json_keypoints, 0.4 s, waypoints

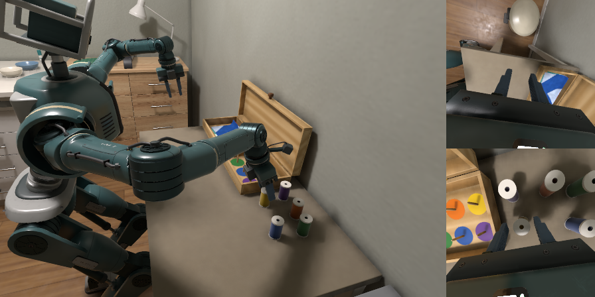R 565 -299 857, 34 0 -94, 1 -100 1, 53. L 386 301 968, 17 0 -98, 98 0 17, 36. Base. Camera 230 -833 1354, 29 81 -51, 95 -30 5
{"right": {"points": [524.0, -299.1, 969.4, 564.4, -262.9, 856.3, 565.2, -336.1, 856.8]}, "left": {"points": [364.7, 301.3, 1086.4, 413.3, 301.1, 973.2, 357.9, 301.2, 963.3]}, "base": [0.0, 0.0, 0.000]}

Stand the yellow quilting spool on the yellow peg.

{"right": {"points": [524.9, -299.1, 954.1, 565.4, -262.4, 841.2, 566.1, -335.6, 841.3]}, "left": {"points": [364.1, 301.4, 1086.2, 413.3, 301.0, 973.2, 357.9, 301.1, 963.1]}, "base": [-0.1, 0.0, 0.000]}
